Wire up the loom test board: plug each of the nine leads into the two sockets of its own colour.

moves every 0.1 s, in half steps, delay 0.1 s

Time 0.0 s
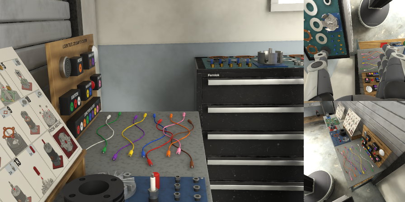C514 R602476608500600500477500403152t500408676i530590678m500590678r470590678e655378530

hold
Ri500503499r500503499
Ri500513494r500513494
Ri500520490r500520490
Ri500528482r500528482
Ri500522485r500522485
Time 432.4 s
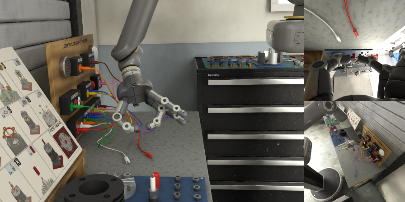C514 R492582485522574437597486518017t500479658i530624657m500519660r470623658e525446509

R514510494500480504500
R512508496500492500500
hold
R502500498500500500500
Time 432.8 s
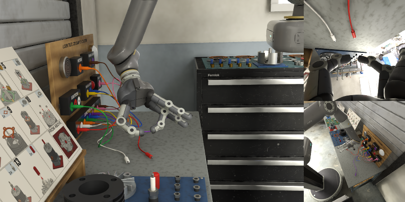C514 R494583484527575439596488527017t500479658i530624657m500519660r470623658e524447508

hold
hold
R500510504
R502522508
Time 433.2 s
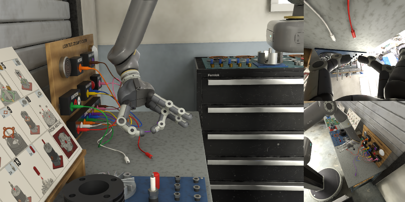C514 R495584485527575439596488527017t500479658i530624657m500519660r470623658e524448508

R500536510
R498544512
R500546512
R498542510
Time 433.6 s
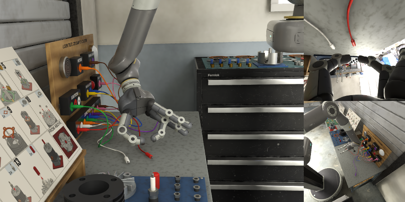C514 R495593487527575439595488527017t500479658i530624657m500519660r470623658e521456510

R498536506
R500528504
R500518502
R500510500t500504500m500496500r500501499
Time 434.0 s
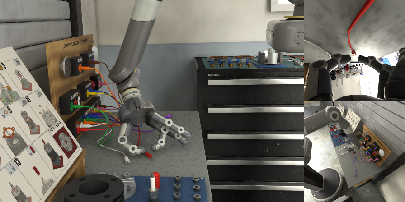C514 R494599488527575439596488527017t500479658i530624657m500519660r470623658e520461511

R500506500t500505500
Rm500495500
Rt500504500m500495500r500502498
R502500500t500503500m500495500
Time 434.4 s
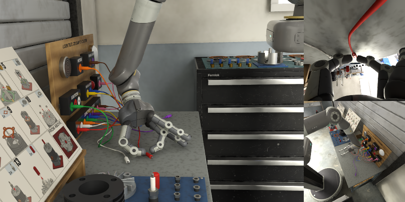C514 R494600488527575439596488527008t500483658i530624657m500514660r470622659e520462511

R502504500t500503500m500495500
R500506500t500504500m500495500
R500506500t500503498i500499501m500494497r500502498
Rt500511493i500496504m500481487r500499501
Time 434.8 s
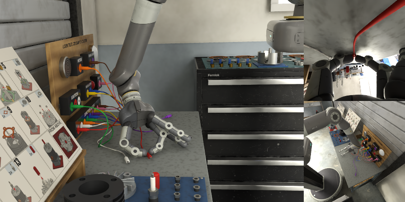C514 R494601488527575439596488527003t500485658i530624657m500512661r470622660e520463511

Rt500518486i500493506m500469475r500496504
Rt500521484i500492506m500466471r500492506
Rt500523484i500492506m500464471r500491507
R500502500i500492506r500492506
